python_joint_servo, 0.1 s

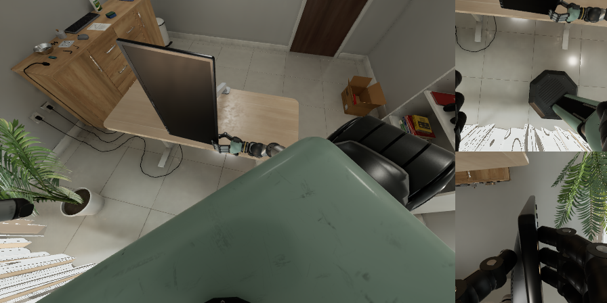R joints -13 29 -8 81 -30 33 -80, 505 -209 944, 74 67 -4, -67 74 0, 20, tips 0 -23 144, 23 14 146, 0 14 146, -23 15 146. L joints 25 126 44 140 -49 64 -123, 273 172 1499, 28 -30 -91, -70 -71 1, 126, tips 0 76 145, 23 -74 147, 0 -74 147, -23 -74 147. Torso joints 929. Camera 106 -34 1636, 40 -25 -88, -53 -85 0
right.servo_j([-0.220, 0.502, -0.135, 1.418, -0.532, 0.575, -1.400])
right.gripper.move(0.020)
right.move_thumb(0.000, -0.023, 0.144)
right.move_index(0.023, 0.014, 0.146)
right.move_middle(0.000, 0.014, 0.146)
right.move_ring(-0.023, 0.015, 0.146)
left.servo_j([0.444, 2.206, 0.761, 2.439, -0.849, 1.116, -2.152])
left.gripper.move(0.126)
left.move_thumb(0.000, 0.076, 0.145)
left.move_index(0.023, -0.074, 0.147)
left.move_middle(0.000, -0.074, 0.147)
left.move_ring(-0.023, -0.074, 0.147)
torso.move(0.929)

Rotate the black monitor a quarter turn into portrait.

right.servo_j([-0.231, 0.514, -0.117, 1.452, -0.533, 0.557, -1.380])
right.gripper.move(0.005)
right.move_thumb(0.000, -0.009, 0.139)
right.move_index(0.023, 0.008, 0.145)
right.move_middle(0.000, 0.007, 0.143)
right.move_ring(-0.023, 0.008, 0.144)
left.servo_j([0.446, 2.205, 0.763, 2.440, -0.849, 1.118, -2.150])
